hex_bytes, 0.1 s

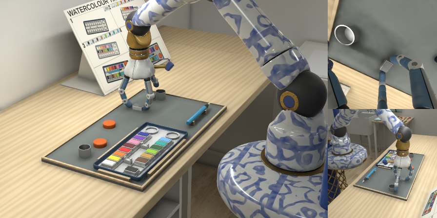R -70 690 1525, 1 100 0, -41 1 -91, 100, tips 0 -112 126, 24 15 147, -30 17 147. Base. Camera 716, 0 42 91, 100 0 0

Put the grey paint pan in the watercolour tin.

80080080080080080055F8008008007DB7E77FF86F7BD803800800800
